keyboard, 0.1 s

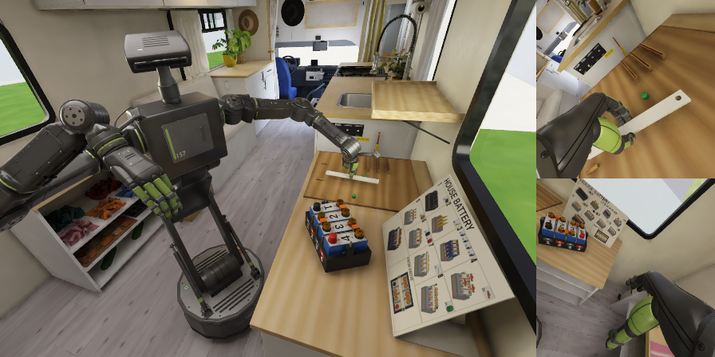R -280 344 441, -1 100 -1, 89 0 -45, 96, tips 15 -12 123, 21 106 124, 4 106 125, -13 107 122, -28 104 102. L 363 672 983, 0 100 0, -40 0 -92, 19, tips 14 -30 124, 24 -63 125, 6 -64 125, -10 -41 57, -21 -41 52. Base. Camera 726, -4 56 83, 100 7 0

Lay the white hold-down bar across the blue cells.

L> a3 r11 s20 e4 x14 ring -1 -1 0
